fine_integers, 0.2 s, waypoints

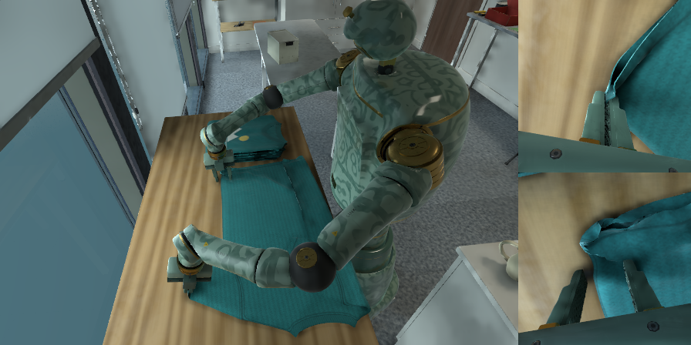R 550 -153 814, -5 0 -100, -99 -10 5, 43. L 619 312 831, 24 3 -97, -97 -9 -24, 3. Base. Camera 399 704 1617, 1 -74 -68, -100 3 -4
54961,-15295,81362,22999,-20874,-502,4295,61871,31172,83110,-21795,19846,-2292,307,0,0,0

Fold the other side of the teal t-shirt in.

54932,-15335,81245,23023,-20902,-481,4300,61893,31170,83105,-21791,19839,-2297,467,-3,3,0
